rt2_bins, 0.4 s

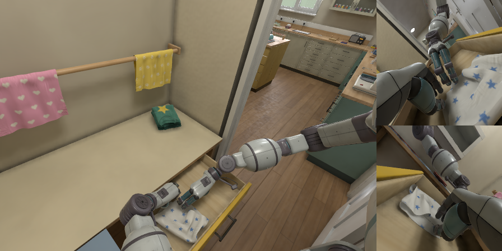R 457 20 731, 29 42 -86, 4 89 45, 17, tips 21 39 153, 30 77 154, 6 77 154. L 522 54 732, 16 -36 -92, 4 93 -36, 18, tips 22 -39 153, 30 -77 155, 6 -77 154. Base. Camera 225 414 1526, 46 -64 -61, -75 -65 12

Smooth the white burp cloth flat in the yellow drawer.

0 128 128 125 128 128 128 217 128 127 129 128 128 128 128 128 128 128 128 125 128 128 128 216 127 128 128 128 128 128 128 128 128 128 128 128
